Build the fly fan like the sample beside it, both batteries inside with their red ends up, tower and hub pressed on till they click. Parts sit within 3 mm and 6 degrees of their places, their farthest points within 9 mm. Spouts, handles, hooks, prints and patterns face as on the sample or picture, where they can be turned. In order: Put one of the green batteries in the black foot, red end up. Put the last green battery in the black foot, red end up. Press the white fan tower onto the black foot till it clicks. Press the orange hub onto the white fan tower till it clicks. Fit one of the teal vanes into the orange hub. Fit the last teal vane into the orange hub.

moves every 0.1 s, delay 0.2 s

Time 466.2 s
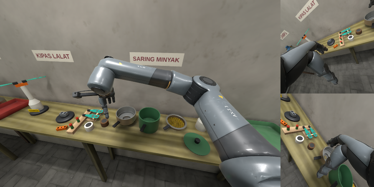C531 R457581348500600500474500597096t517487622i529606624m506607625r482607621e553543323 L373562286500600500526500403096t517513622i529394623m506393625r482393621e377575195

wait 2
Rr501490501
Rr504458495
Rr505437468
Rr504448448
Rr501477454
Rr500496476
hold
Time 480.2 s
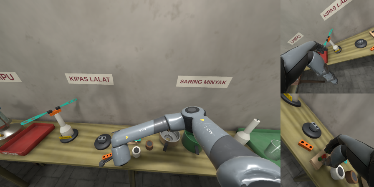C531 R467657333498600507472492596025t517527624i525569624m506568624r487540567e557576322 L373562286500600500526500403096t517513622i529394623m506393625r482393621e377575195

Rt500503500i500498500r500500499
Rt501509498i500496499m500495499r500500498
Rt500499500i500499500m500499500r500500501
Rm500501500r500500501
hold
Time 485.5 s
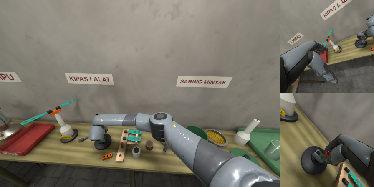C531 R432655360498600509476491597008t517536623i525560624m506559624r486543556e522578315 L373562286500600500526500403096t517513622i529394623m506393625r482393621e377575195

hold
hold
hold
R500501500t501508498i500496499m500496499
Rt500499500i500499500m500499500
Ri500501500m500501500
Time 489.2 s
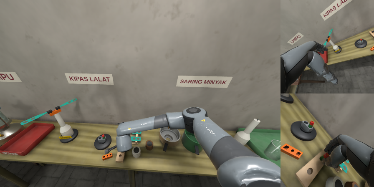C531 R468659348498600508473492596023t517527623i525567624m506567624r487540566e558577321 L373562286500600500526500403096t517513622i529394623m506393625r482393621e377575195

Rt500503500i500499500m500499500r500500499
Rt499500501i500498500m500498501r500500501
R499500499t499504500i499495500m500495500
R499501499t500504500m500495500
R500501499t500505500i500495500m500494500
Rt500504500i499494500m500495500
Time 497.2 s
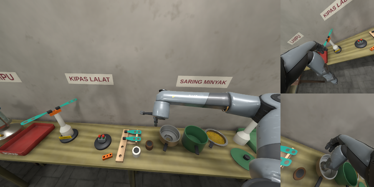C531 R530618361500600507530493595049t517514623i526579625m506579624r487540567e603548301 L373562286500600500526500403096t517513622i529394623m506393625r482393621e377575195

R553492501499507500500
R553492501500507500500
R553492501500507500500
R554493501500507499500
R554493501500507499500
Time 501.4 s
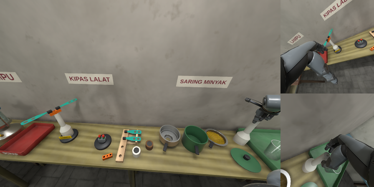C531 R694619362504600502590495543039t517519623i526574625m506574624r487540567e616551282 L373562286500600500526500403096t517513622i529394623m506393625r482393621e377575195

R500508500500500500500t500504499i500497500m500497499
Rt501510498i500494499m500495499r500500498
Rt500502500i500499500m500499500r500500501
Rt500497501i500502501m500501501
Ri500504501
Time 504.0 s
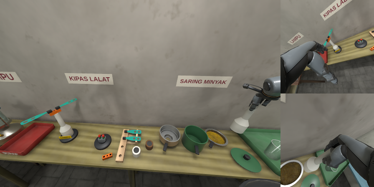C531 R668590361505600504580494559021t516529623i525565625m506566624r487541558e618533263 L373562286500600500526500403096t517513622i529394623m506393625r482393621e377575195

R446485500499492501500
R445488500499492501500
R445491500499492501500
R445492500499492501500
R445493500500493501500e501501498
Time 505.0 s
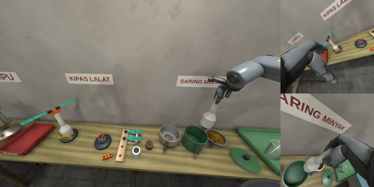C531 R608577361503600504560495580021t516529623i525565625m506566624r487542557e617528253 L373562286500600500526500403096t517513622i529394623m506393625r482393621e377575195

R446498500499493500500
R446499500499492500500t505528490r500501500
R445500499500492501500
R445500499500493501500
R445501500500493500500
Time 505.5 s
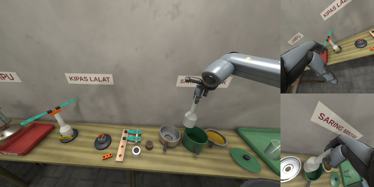C531 R578577361502600504547495588021t517528623i525565625m506566624r486543557e617530262 L373562286500600500526500403096t517513622i529394623m506393625r482393621e377575195

R445502500500492500500
R445502500500492501500e488508537
R445502499500493501500e483508540
R445503499500493500500
R445505499500492500500
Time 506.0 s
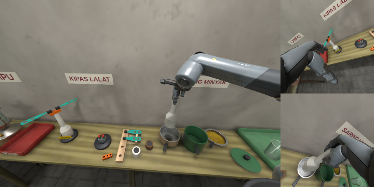C531 R547577361501600505535495594021t517528623i525565625m506566624r486543557e613536282 L373562286500600500526501403096t517513622i529394623m506393625r482393621e377575195

R446504499500492500500
R446504499500493500500
R446505500500493501500
R445506499500492501500
R446506499500492500500
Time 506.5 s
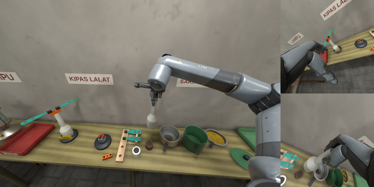C531 R517580361501600504521496598021t517528623i525565625m506566624r486543557e598542304 L373562286500600500526500403096t517513622i529394623m506393625r482393621e377575195

R446507499501492500500
R446507499501492501500
R446508499500493501500
R446508499500493500500
R447509499500492500500
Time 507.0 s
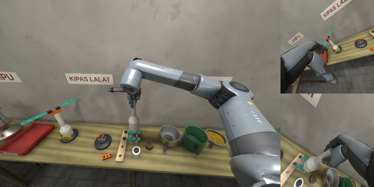C531 R487584361500600504507496600021t517528623i525565625m506566624r486543557e576545319 L373562286500600500526500403096t517513622i529394623m506393625r482393621e377575195

R447510499501492501500
R447510499501492501500
R447511499500492501500
R447512500500491501500
R448514500501491501500
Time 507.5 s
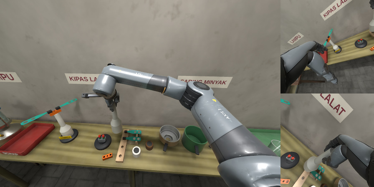C531 R457590360500600504492496600021t517528623i525565625m506566624r486543557e551548324 L373562286500600500526500403096t517513622i529394623m506393625r482393621e377575195

R452516500501491501500
R460517500500491501500
R470517500500492501500
R484516500500495501500
R496513501
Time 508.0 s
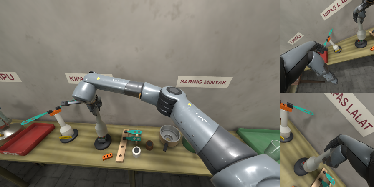C531 R431598360499600503476497597021t517528623i525565625m506566624r486543557e528552321 L373562286500600500526500403096t517513622i529394623m506393625r482393621e378575195

R502507502
hold
R501500500
hold
hold
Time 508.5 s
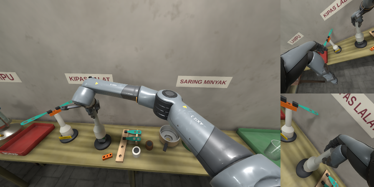C531 R428603360498600503473496596021t517528623i525565625m506566624r486543557e525554320 L373562286500600500526500403096t517513622i529394623m506393625r482393621e377575195

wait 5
R501499500
hold
Rt503529489
hold
R500500500
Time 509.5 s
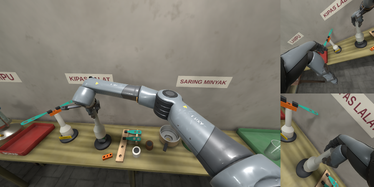C531 R429603360498600503473496596021t517528623i525565625m506566624r486543557e525554320 L373562286500600500526500403096t517513622i529394623m506393625r482393621e377575195

R499503500
R499508500
R500515500
R500520500
R500521500
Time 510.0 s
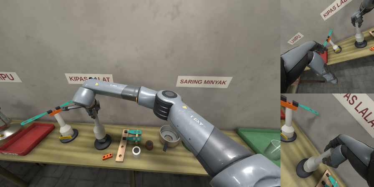C531 R428605361498600503473496596021t517528623i525565624m506566624r486543557e525555320 L373562286500600500526500403096t517513622i529394623m506393625r482393621e377575195

R500518500
R501515500
R500512499
R500506500
R500502500
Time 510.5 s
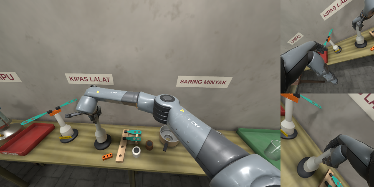C531 R428615361498600503473496596021t517528623i525565625m506566624r486543557e524560320 L373562286500600500526500403096t517513622i529394623m506393625r482393621e377575195

hold
hold
hold
R501502500
R501505500
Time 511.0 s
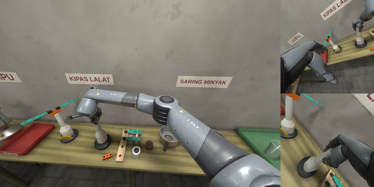C531 R428617361498600503473496596021t517528623i525565625m506566624r486543557e524560320 L373562286500600500526500403096t517513622i529394623m506393625r482393621e377575195

R500507500
R500508500
R500508499501499500500
R499508497502499499500
R500510497
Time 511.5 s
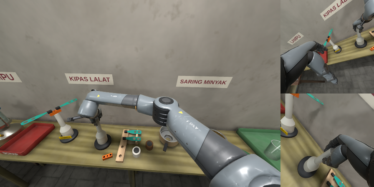C531 R428621361498600504473496596021t517528623i525565624m506566624r486543557e524562320 L373562286500600500526500403096t517513622i529394623m506393625r482393621e377575195

R500513499e500508499
R500515501e501509499
R500515500e499508499
hold
R500513500
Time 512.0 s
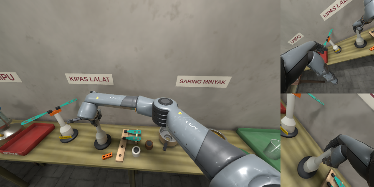C531 R427621361498600506472494596021t516529623i525565624m506566624r486543557e523563320 L373562286500600501526501403096t517513622i529394623m506393625r482393621e377575196

R500506501
R500500501
R500498500
R500497500
hold
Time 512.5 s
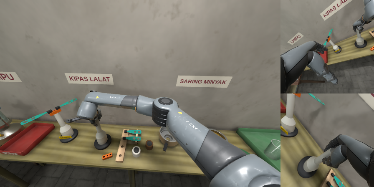C531 R428620360499600505472495596021t516528623i525565624m506566624r486543557e524562319 L373562286500600500526500403096t517513622i529394623m506393625r482393621e377575195

R500497500
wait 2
R500499499t502515496i499492498m500493498
R500501499t500501500i500499500m500499500
Rt500499500i500501500m500501500
R500499499t500499500i500502500m500502500
R500494500t500499500i500502500m500502500
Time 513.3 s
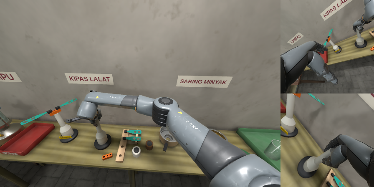C531 R428620360499600505472495596023t516527624i525566625m506567625r486543557e523562319 L373562286500600500526500403096t517513622i529394623m506393625r482393621e377575195

R500488500t500498500i500502500m500502500
R501481500t500491500i501508500m500508500r500499504
R501476500m500506500r500499505
R500471500t500495500r500499505
R501470498r500499505
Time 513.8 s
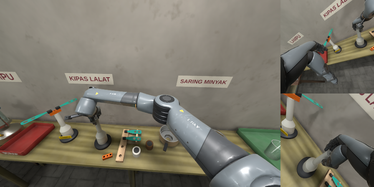C531 R428614360499600505472495596035t516521624i526572625m506573625r487542559e524560320 L373562286500600500526500403096t517513622i529394623m506393625r482393621e377575195

R503475486500500499500r500499504
R505482473501500498500r500499504
R508496463501499498500e506497503
R510510457501499497500e507503502
R512523459501499497500e504507502
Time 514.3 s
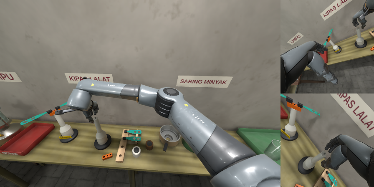C531 R430601352500600506472494596041t516518624i526576625m506575625r487541566e526552320 L373562286500600500526500403096t517513622i529394623m506393625r482393621e377575195

R514531465500499496500
R515538472500499496500
R514543478500499497500
R513546486501499497500
R513548494501499497500
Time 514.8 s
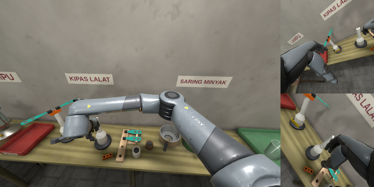C531 R437617333506599508469494595041t516518624i526576625m506575625r487541567e529557321 L373562286500600500526500403096t517513622i529394623m506393625r482393621e377575195

R512548500500499498500e504523499
R510548504500499498500e504525498
R508548505
R506546505501499499500
R503538504
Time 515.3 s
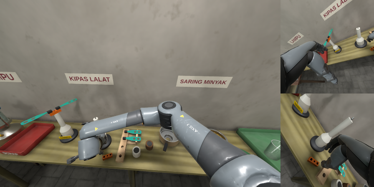C531 R443644331511599509467495594041t516518624i526576625m506575625r487541567e530568321 L373562286500600500526500403096t517513622i529394623m506393625r482393621e377575195

R501531502
R501522501
R501513500500500500500
R501506500
hold
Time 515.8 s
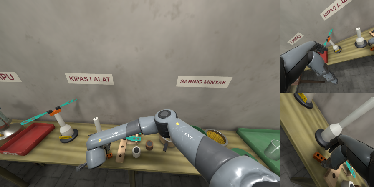C531 R445662333512599510467495594041t516518624i526576625m506575625r487541567e528577318 L373562286500600500526500403096t517513622i529394623m506393625r482393621e377575195

R500500500
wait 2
R500505500t501505500i499494500m500494500
R500510501
R500515500t500505500i499494500m500494500
R500517500500501500500t500500499i500498500m500499500
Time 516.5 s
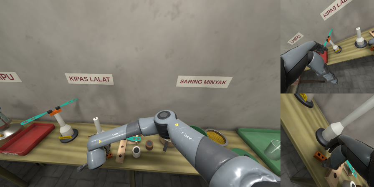C531 R445664333512599510467495594039t516519624i526574625m506574625r487541567e527578318 L373562286500600500526500403096t517513622i529394623m506393625r482393621e377575195

R500514500t500505499i500496499m500497499r500500499
R500509500t500501500i500499500m500499500r500499500
R500504500t500502500i500498499m500498499
Rt501506499i500497499m500497499r500500498
Rt500500501i500501500m500501500r500501500
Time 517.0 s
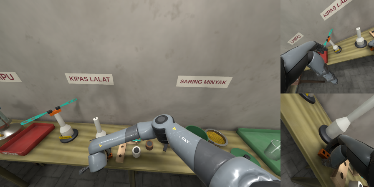C531 R445671333512599509468495594026t517525623i525567624m506568624r487540566e526582316 L373562286500600500526500403096t517513622i529394623m506393625r482393621e377575195

hold
hold
R501502500t500501500i500498500m500498500r500500501
R501504500t500504500i500496500m500496500
Ri500496500m500495500
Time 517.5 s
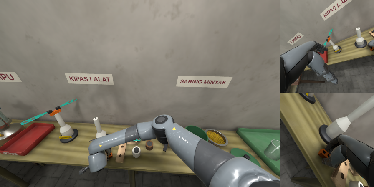C531 R444671333512599510468495594025t517527623i525568624m506568624r487541566e525582316 L373562286500600500526500403096t517513622i529394623m506393625r482393621e377575195

Ri500496500m500496500
R501504501t501500500i500499500m500499500
R501503501t501511497i500495499m500495498r500500498
R501495501t503523492i499490496m500490495r500500497e505499502
R501484501t504530488i499486495m500487494
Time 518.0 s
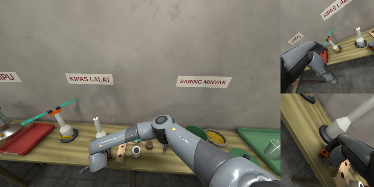C531 R444671333512599509468495594019t517529624i525564625m506564625r487541567e525582316 L373562286500600501526501403096t517513622i529394623m506393625r482393621e377575196

R499468499r500500497
R498455497500501500500t503528489i499485495m500487494r500500497
R497449496500502500500
R495448495500503500500r500500497e502477506
R492448495500504500500e497479503
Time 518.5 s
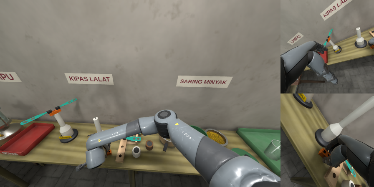C531 R444658332511599509468495595016t517531623i525564624m506563624r487541562e528576318 L373562286500600500526500403096t517513622i529394623m506393625r482393621e377575195

R491448497500504499500e495477502
R489448499500504499500r500501497e492478500
R488449503500505500500
R486451510500506500500t504525490i499487496m500488495
R485453517500507499500t503519493i499490497m500491496r500501499
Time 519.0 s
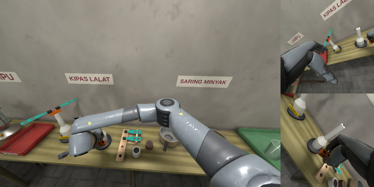C531 R440629331512599509475494597016t516531623i525563624m506563624r487541559e526563320 L373562286500600500526500403096t517513622i529394623m506393625r482393621e377575195

R485458526500507499500
R484464534500507500500r500501499
R486471541500507500500
R488479544500507500500t503521493i499489496m500490496
R491490540500506501500t503524492i499487496m500489496
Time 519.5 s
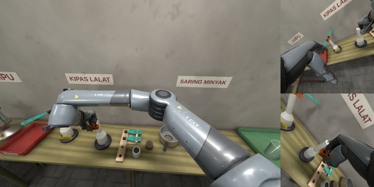C531 R432605342514599507487495599016t517531623i525564624m506563624r486543557e518552317 L373562286500600500526500403096t517513622i529394623m506393625r482393621e377575195

R494499533501504501500t503527490i499486495m500487495
R497507519501502500500t504528489i499485495
R499511507501501500500m500486494
R500508501t503525491i499487496m500488495
Rt502519494i499490497m500490496
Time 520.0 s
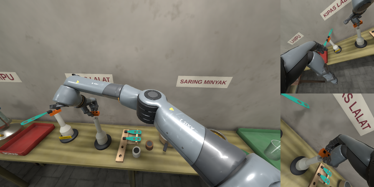C531 R427600360515599505497496600016t516531623i525564624m506564624r486543556e509550311 L373562286500600500526500403096t517513622i529394623m506393625r482393621e377575195

hold
hold
Rt503520493m500491496
hold
hold
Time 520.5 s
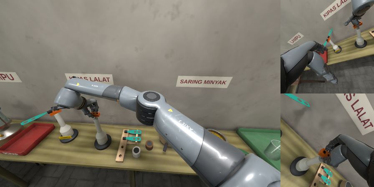C531 R427602361514599505497495600016t516531623i525564624m506563624r486543556e508551312 L373562286500600500526500403096t517513622i529394623m506393625r482393621e377575195

R501501500499499501500
R501502499498497502500
R501504499
R501505500
R500507500
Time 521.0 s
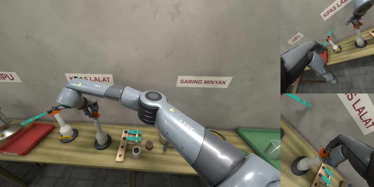C531 R427603360513599504495496600016t517531623i525564624m506563624r486543556e510552313 L373562286500600500526500403096t517513622i529394623m506393625r482393621e377575195

R499509500
R500510500
R500511500
R500511500e499508500
R501510500t502521492i499489496m500490496e501508500
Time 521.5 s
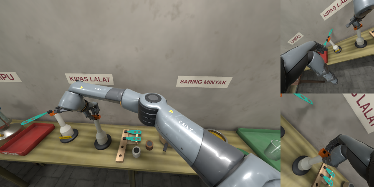C531 R427608360513599504495497600016t517531623i525564624m506563624r486543556e510554313 L373562286500600500526500403096t517513622i529394623m506393625r482393621e378575195

R500512500t503524491i499487496m500489496e500507500
R500513501t503526490i499486495m500487495
R500513500t504528489
R500512501
R500505501
R500499501
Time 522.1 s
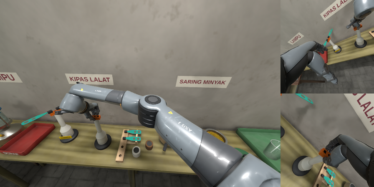C531 R427609361512599505495495600016t516532623i525564624m506563623r486543556e510556314 L373562286500600501526501403096t517513622i529394623m506393625r482393621e377575196

R500498501
R500497500
hold
Rt503526490i499487496m500488495
Rt504528488i499486495m500486494
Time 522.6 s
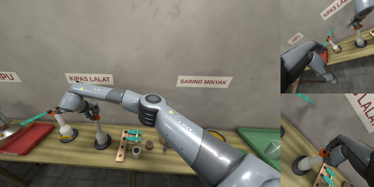C531 R427608360513599504495497600016t516531623i525564624m506563624r486543556e510555313 L373562286500600500526500403096t517513622i529394623m506393625r482393621e377575195

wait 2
R501498500500496500500
R501498499500491500500
R501498499500487500500
R501498498500484500500
R501498498500482500500
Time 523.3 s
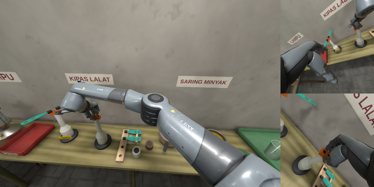C531 R428608360512599505486496599016t517532623i525564624m506563624r486543556e513555314 L373562286500600500526500403096t517513622i529394623m506393625r482393621e378575195

R501498498500481500500
R502498499500482500500
R501498499499482501500
R501498499499482501500
R501498498500482500500e515509505
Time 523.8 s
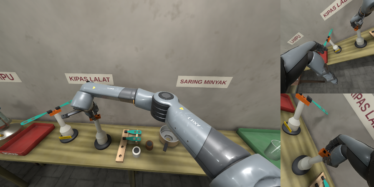C531 R428608360510599510453496588016t517532623i525564624m506563624r486543556e522556319 L373562286500600500526500403096t517513622i529394623m506393625r482393621e377575195

R501498499500483500500
R501498499500486500500
R502498499500490500500
R501498499499493501500
hold
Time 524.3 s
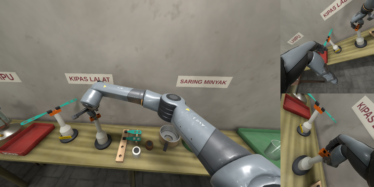C531 R428608360507599512429496570016t517532623i525564624m506563624r486543556e530560321 L373562286500600500526500403096t517513622i529394623m506393625r482393621e377575195

hold
Rt502528489
hold
R500499499t502521493i499489497m500489496
R500500499t501507498i500496499m500496499
R500501499t501500500i500501500m500501500
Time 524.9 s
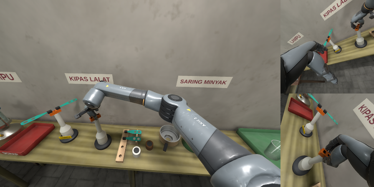C531 R428608360506599512426496567016t516531623i525564624m506563624r486543556e531560322 L373562286500600500526500403096t517513622i529394623m506393625r482393621e377575195

Rt501499500i500502500
R500500499500500499500t500499500i500502500m500502500
R500497499t500499500i500503500m500502500
R500493500t500494500i501506500m500506500r500499502
R501489500t500493500m500506500r500499505
